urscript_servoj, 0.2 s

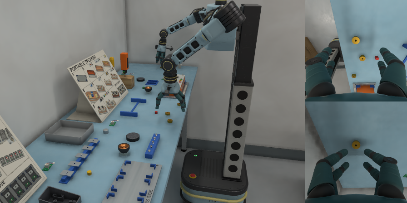R joints 81 71 -109 77 92 -55 -81, 486 -489 60, 14 -1 -99, 4 100 0, 36, tips 19 -26 131, 19 26 131, -19 26 131, -19 -25 131. L joints 45 112 -86 124 -89 48 7, 247 434 79, -1 -14 -99, 100 -4 0, 109, tips 19 62 131, 19 -64 130, -19 -63 130, -19 64 130. Torso joints 755. Base. Camera 64 1607 597, 21 -90 -39, -97 -22 -1
servoj([1.4171, 1.2354, -1.9051, 1.3391, 1.6085, -0.9539, -1.4180]) # right
rq_move(173) # right
set_thumb([0.019, -0.026, 0.131]) # right
set_index([0.019, 0.026, 0.131]) # right
set_middle([-0.019, 0.026, 0.131]) # right
set_ring([-0.019, -0.025, 0.131]) # right
servoj([0.7889, 1.9464, -1.4986, 2.1615, -1.5522, 0.8449, 0.1278]) # left
rq_move(5) # left
set_thumb([0.019, 0.062, 0.131]) # left
set_index([0.019, -0.064, 0.130]) # left
set_middle([-0.019, -0.063, 0.130]) # left
set_ring([-0.019, 0.064, 0.130]) # left
set_torso([0.755])
set_base([0.000, 0.000, 0.0000])

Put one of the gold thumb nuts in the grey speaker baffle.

servoj([1.3324, 1.1737, -1.9101, 1.2569, 1.6350, -0.8692, -1.4387]) # right
rq_move(172) # right
set_ring([-0.019, -0.026, 0.131]) # right
rq_move(57) # left
set_thumb([0.019, 0.049, 0.131]) # left
set_index([0.019, -0.051, 0.131]) # left
set_middle([-0.019, -0.050, 0.132]) # left
set_ring([-0.019, 0.051, 0.131]) # left
set_base([0.000, 0.000, -0.0001])
